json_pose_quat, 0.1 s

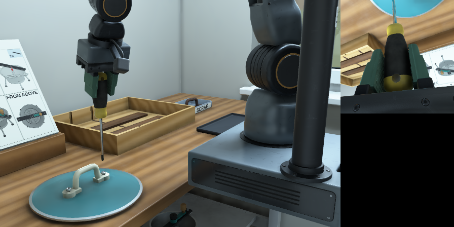R 354 274 231, 29 -6 -95, 26 97 2, 32. Base. Camera -207 797 368, 56 -79 -25, -81 -58 -1
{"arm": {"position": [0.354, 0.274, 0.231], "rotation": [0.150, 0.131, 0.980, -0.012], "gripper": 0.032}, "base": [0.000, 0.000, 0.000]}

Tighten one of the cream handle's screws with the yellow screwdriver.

{"arm": {"position": [0.353, 0.274, 0.223], "rotation": [0.155, -0.051, 0.986, 0.013], "gripper": 0.022}}
